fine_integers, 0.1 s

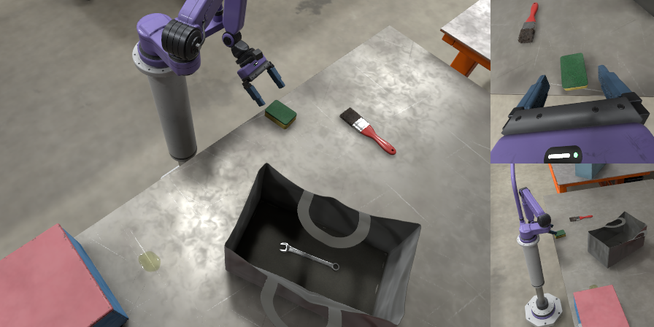R 213 254 87, 79 12 -60, 15 -99 0, 94. Camera 774 -363 1045, -37 34 -86, 65 76 2
21253,25370,8701,-27496,-2111,-13664,9400

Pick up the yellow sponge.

22171,25514,7904,-27520,-2114,-13649,9400
